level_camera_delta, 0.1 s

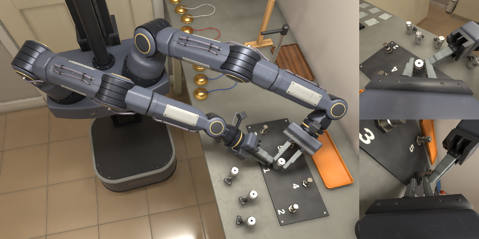R 271 931 368, 81 49 -33, 46 -87 -18, 20. L 313 903 352, -61 56 -56, -68 0 74, 27. Camera 976, -1 87 49, 100 2 0

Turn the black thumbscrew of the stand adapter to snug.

R504502497503502499496 L499504500501500500473
